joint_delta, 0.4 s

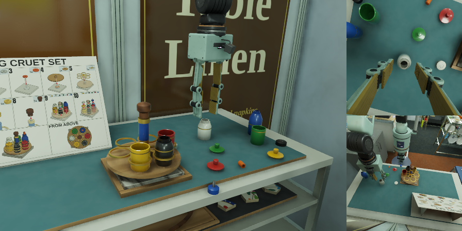R joints 4 44 88 0 48 -14, 890 -60 120, -1 0 -100, -17 99 0, 62. Torso joints 161. Camera 174 451 381, 83 -45 -32, -47 -88 3

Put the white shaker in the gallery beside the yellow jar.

R500506504498489502500
